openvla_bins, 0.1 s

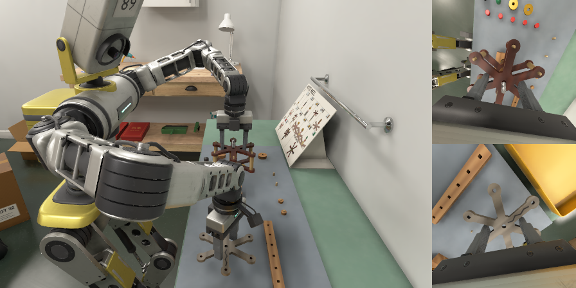R 26 255 708, 0 90 44, -54 37 -76, 62. L 58 10 932, 0 89 45, 100 2 -5, 62. Base. Camera 1386, 0 -90 -44

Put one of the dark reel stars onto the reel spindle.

128 128 128 128 128 128 134 128 128 128 128 128 128 197 128 128 128
